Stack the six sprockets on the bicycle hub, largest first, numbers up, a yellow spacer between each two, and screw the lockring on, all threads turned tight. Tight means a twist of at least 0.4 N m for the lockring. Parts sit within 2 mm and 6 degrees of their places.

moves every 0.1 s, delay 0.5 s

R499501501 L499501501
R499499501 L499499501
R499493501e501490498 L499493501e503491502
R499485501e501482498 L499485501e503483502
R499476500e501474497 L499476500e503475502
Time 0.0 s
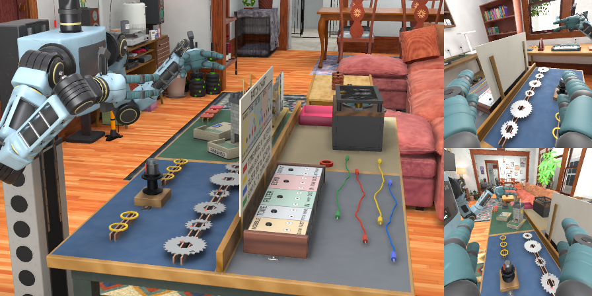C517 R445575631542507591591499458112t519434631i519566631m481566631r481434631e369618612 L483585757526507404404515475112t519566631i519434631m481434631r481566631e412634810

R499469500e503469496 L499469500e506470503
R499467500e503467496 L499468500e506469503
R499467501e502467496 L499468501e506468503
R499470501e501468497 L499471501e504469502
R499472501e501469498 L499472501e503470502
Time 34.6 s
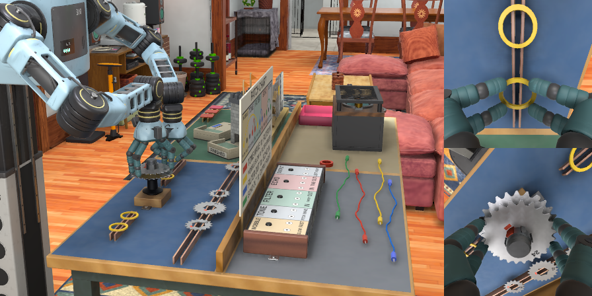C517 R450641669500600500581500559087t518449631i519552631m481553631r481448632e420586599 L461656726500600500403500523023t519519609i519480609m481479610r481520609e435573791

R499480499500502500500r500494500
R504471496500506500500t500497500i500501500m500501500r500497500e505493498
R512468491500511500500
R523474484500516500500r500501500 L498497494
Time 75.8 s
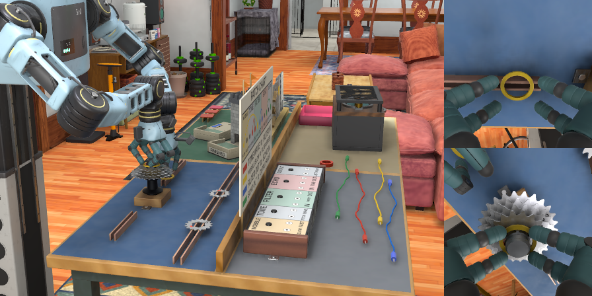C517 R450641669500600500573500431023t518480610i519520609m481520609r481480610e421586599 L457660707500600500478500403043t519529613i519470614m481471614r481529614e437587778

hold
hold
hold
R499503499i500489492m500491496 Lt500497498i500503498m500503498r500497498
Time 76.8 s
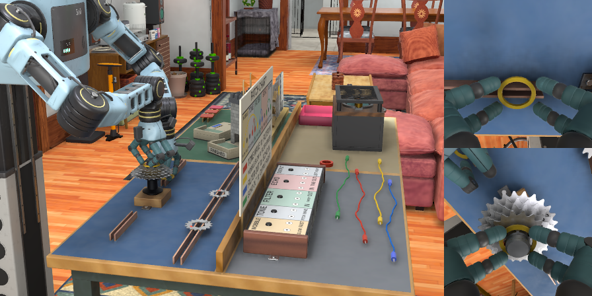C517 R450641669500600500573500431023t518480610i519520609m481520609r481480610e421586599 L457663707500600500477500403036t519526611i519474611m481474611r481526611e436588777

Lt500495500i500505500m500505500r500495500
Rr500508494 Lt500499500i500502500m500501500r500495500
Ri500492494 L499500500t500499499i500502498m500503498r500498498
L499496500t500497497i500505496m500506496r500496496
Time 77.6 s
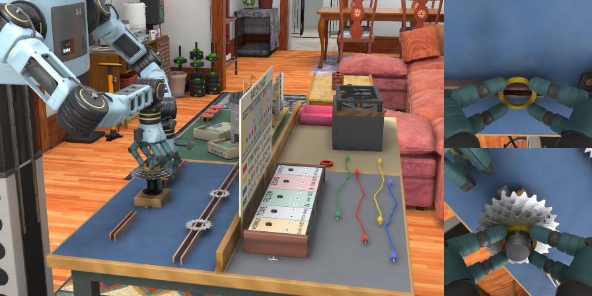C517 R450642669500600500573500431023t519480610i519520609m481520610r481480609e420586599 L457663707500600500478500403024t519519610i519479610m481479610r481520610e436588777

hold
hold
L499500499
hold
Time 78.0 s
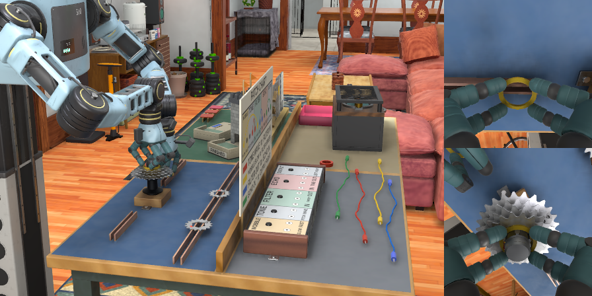C517 R450642669500600500573500431023t519480610i519520609m481520610r481480609e420586599 L457660707500600500477500403024t519520609i519480609m481479609r481520609e437586779

hold
Rt500502499i500496497m500497499r500504497
R499500500t500501500i500501500m500501500r500501500
R499499500t500498500i500502500m500502500r500498500
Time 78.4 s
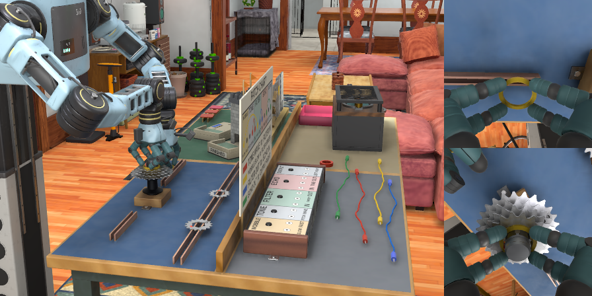C517 R450642669500600500573500431023t519480610i519520609m481520610r481480609e420586599 L457656708500600500477500403024t519520609i519480609m481479609r481520609e437585779

R499496499t500495500i500504500m500504500r500496500
R499484499500499500500t500492502i500507503m500507502r500493503
R501473495500497500500m500505502
R511472481500493500500t500497501i500503502r500496502
R522479464500489500500
R531490448500486500500
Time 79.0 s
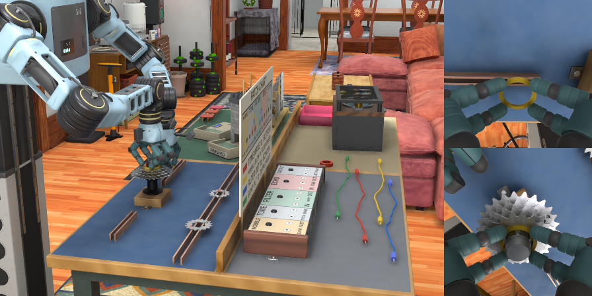C517 R450642669500600500573500431024t519480610i519521609m481521610r481480609e420586599 L457656707500600500477500403024t519520609i519480609m481479609r481520609e437585779

R536498440500485500500
R538505436500484500500
R539509436500484499500
R539513436500484499500
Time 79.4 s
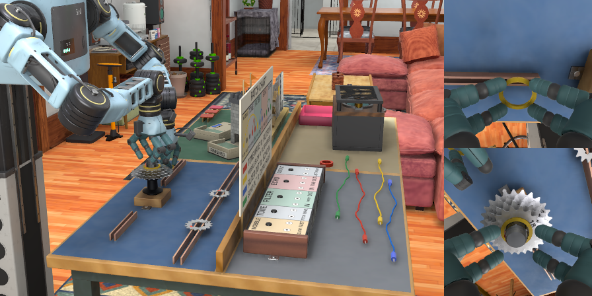C517 R452634667500600500576500435038t519473612i519527612m481527611r481473611e422582595 L457656708500600500477500403024t519520609i519480609m481479609r481520609e437585779

R538515437500484499500
R538518437499484499500
R536521440499484499500
R529527451499485499500
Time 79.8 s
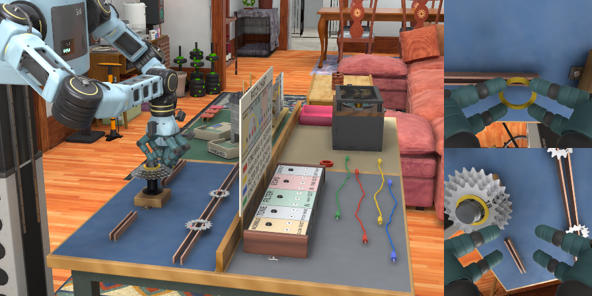C517 R462633651500600500584501446038t519473612i519527612m481527612r481473611e420577587 L457656707500600500477500403024t519520609i519480609m481479609r481520609e437585779

R521531464499487499500
R511526480499491499500
R505516491
hold
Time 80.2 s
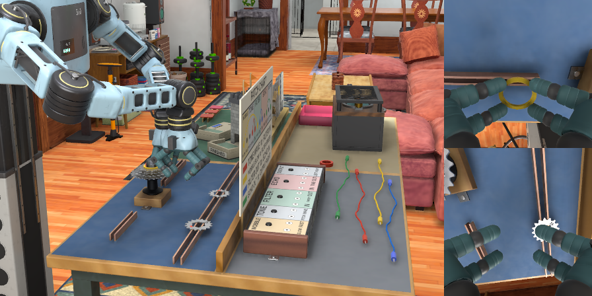C517 R474638631500600501592501462038t519473612i519527612m481527612r481473611e417573581 L457656707500600500477500403024t519520609i519480609m481479609r481520609e437585779

hold
hold
R499501500500500500500
hold
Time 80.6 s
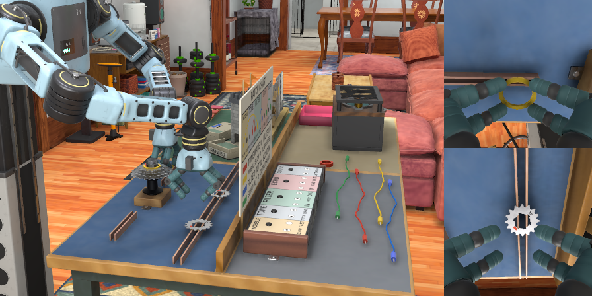C517 R483647618500600500597500476038t519473612i519527612m481527612r481473611e418573582 L457656707500600500477500403024t519520609i519480609m481479609r481520609e437585779

hold
Rt500498502i500502502m500502502r500498502
Rt500490511i500511511m500511511r500490511
Rt500477518i500525518m500524518r500476518
Rt500469516i500533517m500533517r500468517
Rt500475509i500527510m500527510r500472510
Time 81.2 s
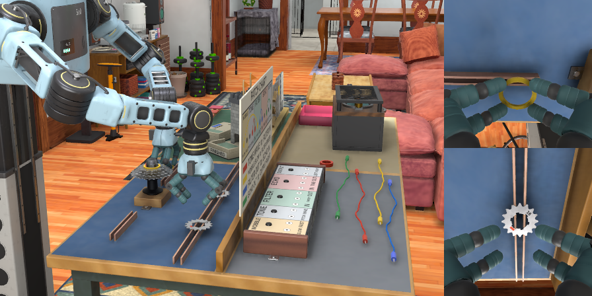C517 R483648617500600500597500477038t519473612i519527612m481527612r481473612e418574582 L457656707500600500477500403024t519520609i519480609m481479609r481520609e437585779

Ri500517503m500518503r500482503
Rt500493500i500508500m500508500r500492500
hold
hold
R500509500t500511500i500488500m500488500r500512500
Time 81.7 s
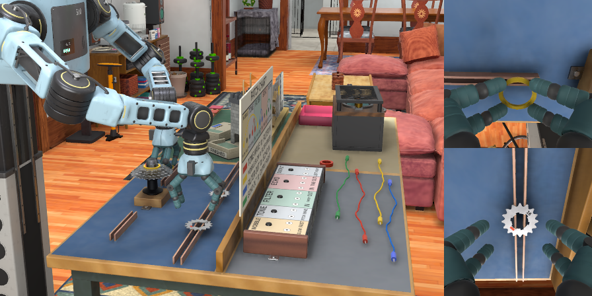C517 R483648617500600500597500477082t519450629i519549629m481548629r481452628e418574582 L457656707500600500477500403024t519520609i519480609m481479609r481520609e437585779

R501518500t500512500
R502525500t500510499i500489499m500490499r500511499
R501527500t500509499i500490499m500491499r500510499
R500524500t500510500i500489500m500490500r500511500
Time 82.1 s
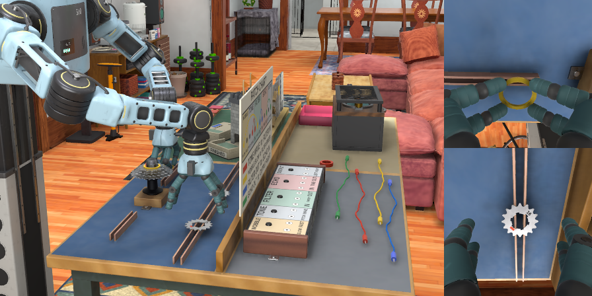C517 R483648617500600500597500477112t519434632i519566631m481566631r481434631e418574582 L457656707500600500477500403024t519520609i519480609m481479609r481520609e437585779

R500518500t500511500i500489500m500489500r500511500
R499511501t500502500i500496500m500496500r500505500
R499506500t500506500i500490500m500490500r500510500
Rt500501500i500499500m500499500r500501500
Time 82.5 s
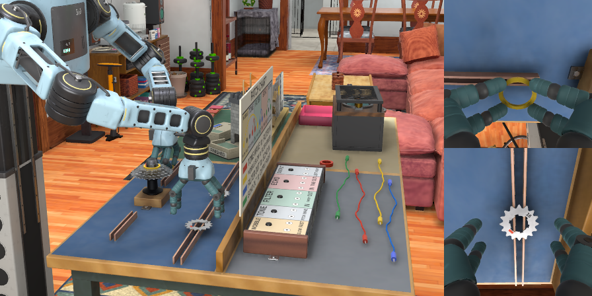C517 R484653617500600500597500477091t519446631i519554631m481554631r481447631e419576585 L457656707500600500477500403024t519520609i519480609m481479609r481520609e437585779

Rt500505500i500494500m500494500r500506500
Rt500501500i500501500m500500499r500499500
hold
Rt500504500i500495500m500495500r500505500
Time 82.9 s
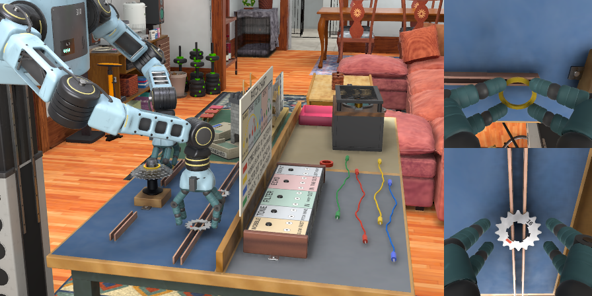C517 R484658617500600500597500477072t519456631i519544631m481545631r481457631e419577586 L457656707500600500477500403024t519520609i519480609m481479609r481520609e437585779

Ri500495500r500505500
Rt500504500
Rt500505500i500495500m500495500r500505500
Rt500505500i500495500m500495500r500505500
Rt500505500i500495500m500495500r500505500
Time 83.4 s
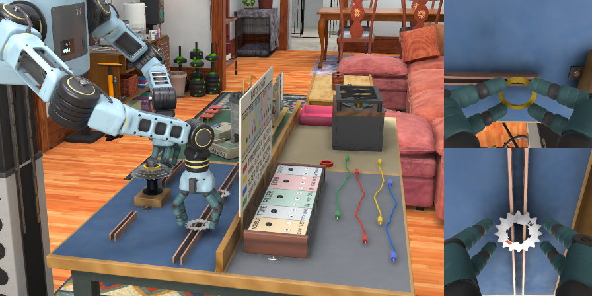C517 R484658617500600500597500477063t519460631i519540631m481540631r481461631e419578586 L457656707500600500477500403024t519520609i519480609m481479609r481520609e437585779

Rt500505500i500495500m500495500r500505500
Rt500505500i500495500m500495500r500505500
Rt500506500i500494500m500495500r500506500
Rt500506500m500495500
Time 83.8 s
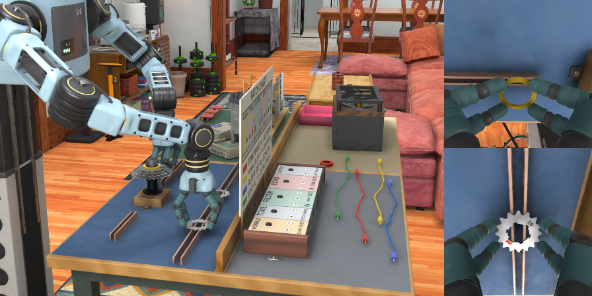C517 R484658617500600500597500477051t519466631i519534631m481534631r481467631e419578586 L457656707500600500477500403024t519520609i519480609m481479609r481520609e437585779

Rt500506500i500494500m500494500r500506500
Rt500501499i500497499m500499499r500506499
Rt500504499i500495499m500495499r500505499
Rt500509498i500487497m500487497r500513497
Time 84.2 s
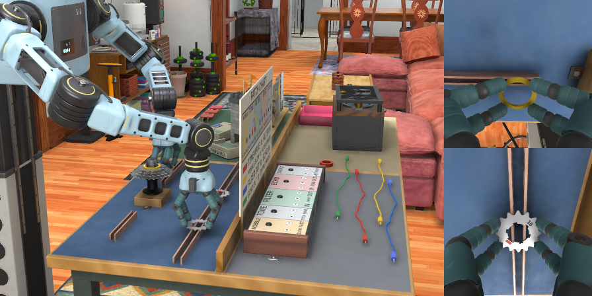C517 R484658617500600500597500477044t519470632i519531632m481531631r481470632e419577586 L457656707500600500477500403024t519520609i519480609m481479609r481520609e437585779

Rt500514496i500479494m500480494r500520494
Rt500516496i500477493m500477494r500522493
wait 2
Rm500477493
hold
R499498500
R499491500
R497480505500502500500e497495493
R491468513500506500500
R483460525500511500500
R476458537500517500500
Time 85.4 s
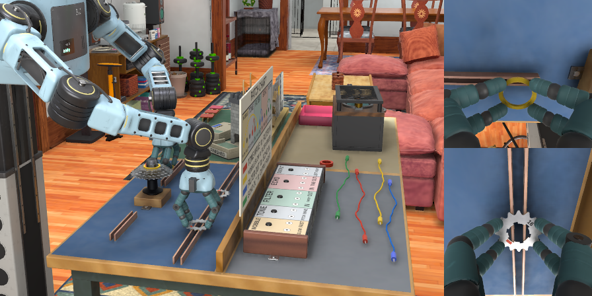C517 R484658617500600500597500477040t519473631i519529632m481530631r481473632e419577586 L457656707500600500477500403024t519520609i519480609m481479609r481520609e437585779

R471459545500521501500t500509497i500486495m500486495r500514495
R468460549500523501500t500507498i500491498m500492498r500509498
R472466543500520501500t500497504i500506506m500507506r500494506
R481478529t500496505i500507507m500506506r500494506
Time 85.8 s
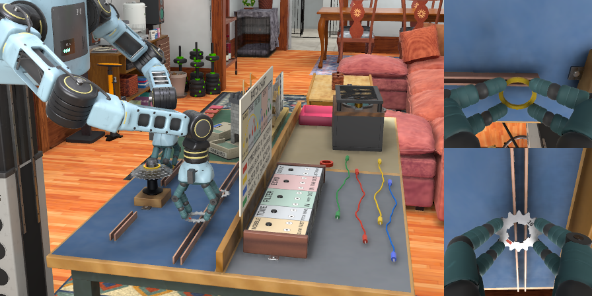C517 R482650620500600500596500472017t519483629i519516629m481517628r481484629e417576583 L457656707500600500477500403024t519520609i519480609m481479609r481520609e437585779

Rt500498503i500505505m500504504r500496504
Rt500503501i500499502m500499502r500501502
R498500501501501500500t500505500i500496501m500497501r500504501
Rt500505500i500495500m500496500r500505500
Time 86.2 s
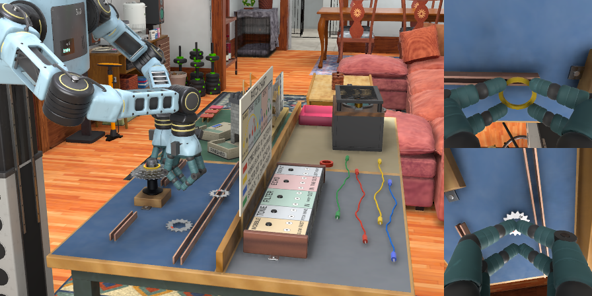C517 R474638633500600500589500454000t519491627i519505625m481507626r481494626e417575582 L457656707500600500478500403024t519520609i519480609m481479609r481520609e437585779

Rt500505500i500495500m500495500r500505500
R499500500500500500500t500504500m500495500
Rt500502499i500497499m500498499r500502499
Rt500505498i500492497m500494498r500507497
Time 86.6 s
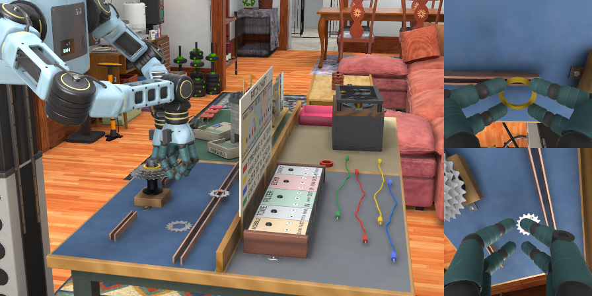C517 R471634638500600500585500447003t519490631i519509631m481511631r481491631e418575583 L457656707500600500477500403024t519520609i519480609m481479609r481520609e437585779

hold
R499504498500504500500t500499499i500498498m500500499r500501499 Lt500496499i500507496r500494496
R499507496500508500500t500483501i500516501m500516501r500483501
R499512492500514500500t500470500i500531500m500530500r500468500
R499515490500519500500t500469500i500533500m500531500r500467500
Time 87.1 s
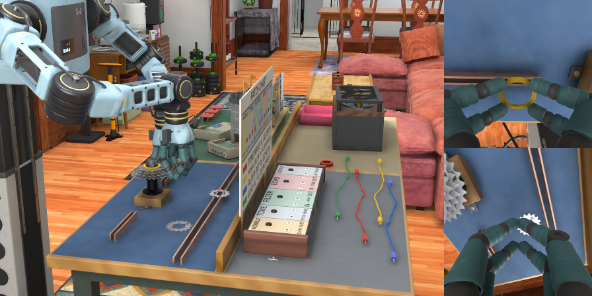C517 R471634638500600500585500447000t519494631i519507632m481508631r481494631e418575583 L457656707500600500477500403024t519520609i519480609m481479609r481520609e437585779

R500517488500522500500m500521499
R500518487500523500500
R500518487500523499500
R499518487500523499500
